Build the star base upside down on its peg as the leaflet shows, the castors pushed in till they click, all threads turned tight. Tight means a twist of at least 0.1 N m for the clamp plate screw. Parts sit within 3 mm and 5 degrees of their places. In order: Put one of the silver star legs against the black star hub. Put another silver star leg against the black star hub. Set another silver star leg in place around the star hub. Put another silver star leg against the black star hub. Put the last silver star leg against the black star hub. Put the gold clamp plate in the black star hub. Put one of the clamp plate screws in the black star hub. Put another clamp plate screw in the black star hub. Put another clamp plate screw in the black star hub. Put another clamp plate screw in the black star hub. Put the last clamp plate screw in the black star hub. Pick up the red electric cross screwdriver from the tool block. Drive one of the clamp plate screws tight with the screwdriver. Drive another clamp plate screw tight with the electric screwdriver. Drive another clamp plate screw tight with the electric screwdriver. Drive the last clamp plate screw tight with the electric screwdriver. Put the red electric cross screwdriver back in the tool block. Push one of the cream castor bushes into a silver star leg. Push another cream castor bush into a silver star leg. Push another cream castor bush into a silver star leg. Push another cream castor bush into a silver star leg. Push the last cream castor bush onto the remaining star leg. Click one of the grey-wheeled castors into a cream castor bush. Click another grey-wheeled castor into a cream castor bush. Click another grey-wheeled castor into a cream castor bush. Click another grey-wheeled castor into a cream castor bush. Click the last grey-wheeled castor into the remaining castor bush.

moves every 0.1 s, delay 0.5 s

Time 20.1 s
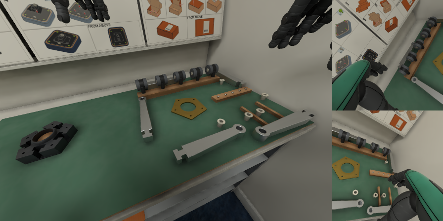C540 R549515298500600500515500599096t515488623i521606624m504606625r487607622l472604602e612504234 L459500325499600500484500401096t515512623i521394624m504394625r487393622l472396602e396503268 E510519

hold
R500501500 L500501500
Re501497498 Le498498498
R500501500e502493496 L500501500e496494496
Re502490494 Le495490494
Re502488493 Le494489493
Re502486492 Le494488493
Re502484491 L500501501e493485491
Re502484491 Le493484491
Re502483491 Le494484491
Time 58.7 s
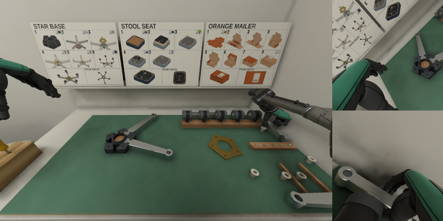C533 R641601368517599501599483501028t515523625i524566626m506566626r490540566l479539560e592542284 L409540317500600500480500402096t515512623i521394624m504394625r487393622l472396602e372536229 E500520

R500470499r500500497l500500498
R500480499
R499492500t502522493m499489496r500501497l500501498
hold
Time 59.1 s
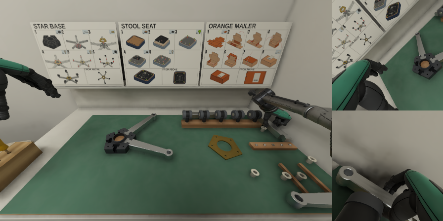C533 R641600368517599501599483501025t515526624i524566625m506566626r490540562l479539556e593542284 L409540317500600500480500402096t515512623i521394624m504394625r487393622l472396602e372535228 E500520

hold
R499482499r499501499l500501499
R496465498500498500500
R485460495500493500500
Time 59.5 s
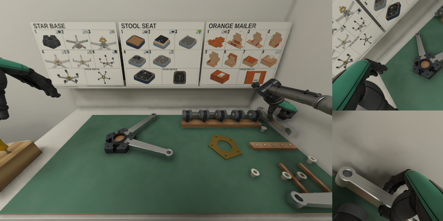C533 R641590368517599501599483501025t515525624i524565625m507565625r490540559l479540554e594536283 L409539317500600500480500402096t515512623i521394624m504394625r487393622l472396602e372535229 E500520

R472466490500487500500r500501499l500501499
R464478487500483500500e528477470 Le499500500
R460491486500482500500e524486471
R458498486500481501500e520492476
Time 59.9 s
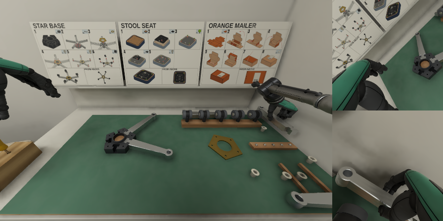C533 R640587368517599501599483501025t515525624i524565625m506565625r490541557l479541552e594535283 L409540317500600500480500402096t515512623i521394624m504394625r487393622l472396602e371535228 E500520

R458499487500481501500e517496478
R458500487499481501500e514499481
R458500487499481501500e512500483
R459499487500481501500e510501486
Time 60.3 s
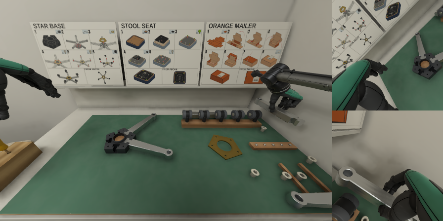C533 R630573365517598504597482518025t515525624i524565625m506565625r490542556l478542551e604524273 L409540317500600500480500402096t515512623i521394624m504394625r487393622l472396602e372535229 E500520

R459499486500481501500e509500486
R458500486499481501500
R458499487499481501500
R459500488499481501500
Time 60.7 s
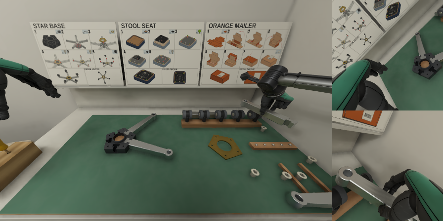C533 R612573359516598508588482544025t515525624i524565625m506565625r490542556l478542551e612522263 L409540317500600499480500402096t515512623i521394624m504394625r487393622l472396602e372535229 E500520

R459499488500481501500
R459499488500481501500e502499496
R459499488500481501500e500497498
R459499488499480501500e499498500
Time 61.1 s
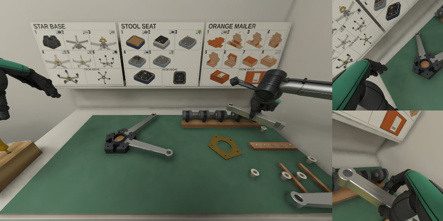C533 R595573354513598512572483567025t515525624i524565625m506565625r490542556l478542551e616522258 L409540317500600500480500402096t515512623i521394624m504394625r487393622l472396602e372536229 E500520

R459500488499481500500e499497501
R459499489500481501500e497497503
R458499489500481501500e497497504
R458499489500481501500e496498506
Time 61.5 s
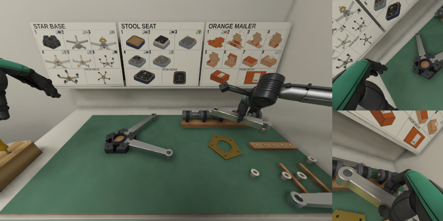C533 R577573348508599515551483584025t515525624i524565625m506565625r490542556l478542551e617523256 L409540317500600500480500402096t515512623i521394624m504394625r487393622l472396602e372536229 E500520

R459498489500481501500e494495507
R459499489500481500500
R459499489500481500500
R459499489499481501500
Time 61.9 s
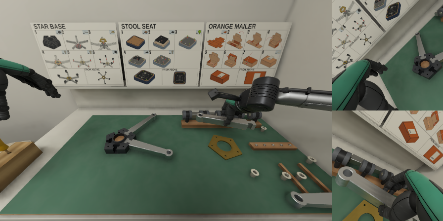C533 R559573343504599516524484596025t515525624i524565625m506565625r490542556l478542551e616522256 L409540317500600500480500402096t515512623i521394624m504394625r487393622l472396602e372536229 E500520

R459499489499481501500e490494511
R459499489500481501500e488493512
R460499488500481501500e486494513
R460498488500481501500
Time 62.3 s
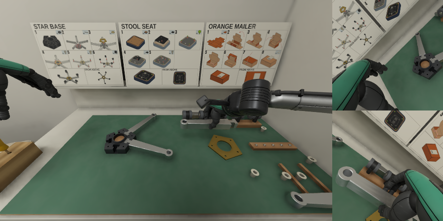C533 R540574339499599516497484599025t515525624i524565625m506565625r490542556l478542551e614520260 L409540317500600500480500402096t515512623i521394624m504394625r487393622l472396602e372536229 E500520

R460498488500481501500
R460499487500481501500
R460499487500481500500e480496516
R460498487500481500500e479494515
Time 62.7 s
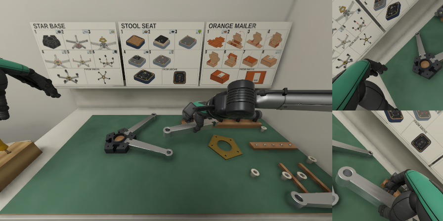C533 R522574333495599514469485594025t515525624i524565625m506565625r490542556l478542551e609517265 L409540317500600500480500402096t515512623i521394624m504394625r487393622l472396602e372535229 E500520

R459499486500481501500e479496515
R460499486499482501500
R460498486500482501500
R460499486500481501500
